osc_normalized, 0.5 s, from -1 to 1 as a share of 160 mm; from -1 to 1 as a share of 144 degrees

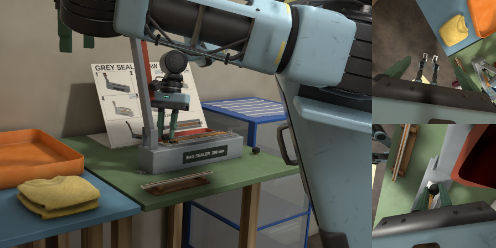R 394 -408 104, 3 23 -97, 99 -16 -1, 24. L 496 21 380, 0 0 -100, 0 -100 0, 110. Base. Camera 177 868 441, 12 -97 -23, -99 -13 4

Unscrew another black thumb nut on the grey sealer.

[0.008, 0.002, 0.001, 0.001, -0.002, 0.147, 0.67, 0.000, 0.000, 0.000, 0.000, 0.000, 0.000, -1.00, 0.000, 0.000, 0.000]
